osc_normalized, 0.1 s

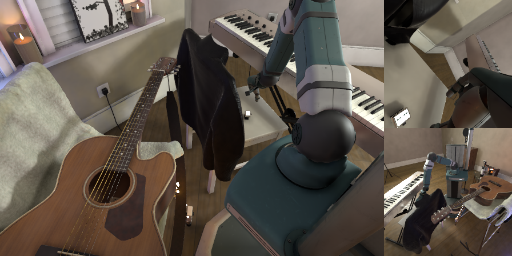R 492 -396 609, -3 -27 -96, 90 -43 9, 38, tips 15 10 124, 15 83 125, 6 44 75. Camera -21 434 1340, 52 -45 -73, -63 -77 2

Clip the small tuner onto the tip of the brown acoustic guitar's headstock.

[0.001, 0.000, -0.018, 0.000, 0.000, 0.000, 0.21, 0.000, 0.000, 0.000, 0.000, 0.000, 0.000, 0.000, 0.000, 0.000]
